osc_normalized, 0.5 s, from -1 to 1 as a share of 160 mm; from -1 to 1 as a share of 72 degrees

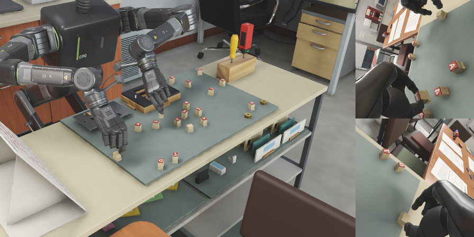R 663 -287 59, 0 0 -100, 100 0 0, 15, tips 15 26 124, 15 68 125, 7 43 74, -10 40 66, -22 39 59. L 614 -57 85, 31 27 -91, -77 64 -7, 5, tips 15 -33 124, 15 -61 125, 7 -44 64, -10 -41 57, -22 -41 52. Base. Camera 1498 -897 793, -59 62 -52, 70 71 4

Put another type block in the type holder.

[0.000, 0.000, 0.000, 0.000, 0.000, 0.000, 0.68, 0.000, 0.000, 0.000, 0.000, 0.000, 0.000, 0.000, 0.000, 0.000, 0.000, 0.000, 0.000, 0.000, 0.000, 0.000, -0.616, 0.514, 0.159, -0.020, -0.041, 0.376, 1.00, 0.000, 0.000, 0.000, 0.000, 0.000, 0.000, 0.000, -0.007, -0.002, -0.006, -0.005, -0.003, 0.000, 0.000, 0.000, 0.000, 0.000, 0.000]
